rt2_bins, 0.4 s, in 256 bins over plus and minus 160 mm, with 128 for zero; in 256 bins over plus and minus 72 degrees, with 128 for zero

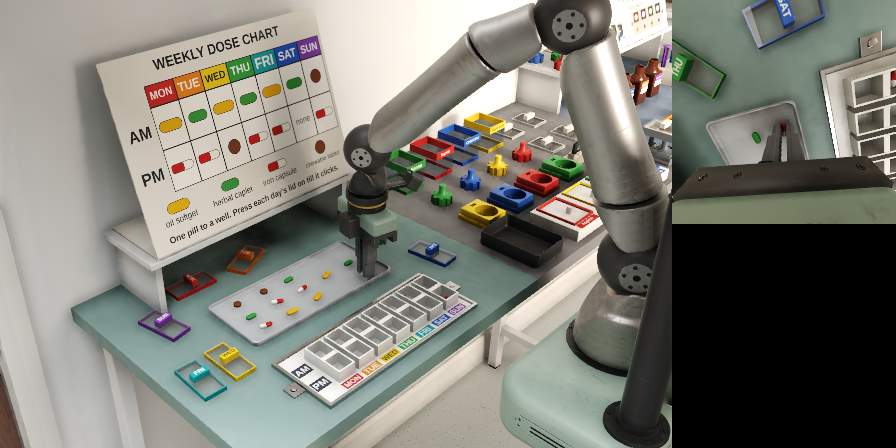R 417 195 868, 0 0 -100, -98 20 0, 7. Base. Camera -356 1006 1616, 62 -60 -51, -70 -72 -1

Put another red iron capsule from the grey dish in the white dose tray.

0 123 130 144 128 128 129 239 128 128 128
